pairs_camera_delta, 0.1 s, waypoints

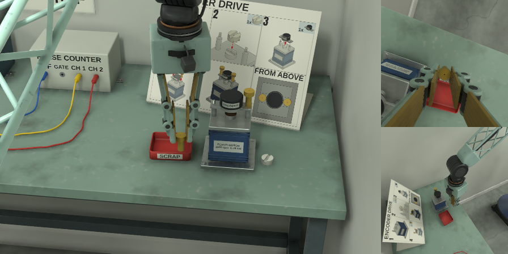R -21 7 1398, 0 83 55, -100 5 -8, 23. Base. Camera 909, 0 -83 -56

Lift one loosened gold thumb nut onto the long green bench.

position x=-1 y=+37 z=+23 rotation rx=+0.6 ry=+14.6 rz=+10.0 grip=-23 | base forward=+0 left=-1 turn_left=+0.0
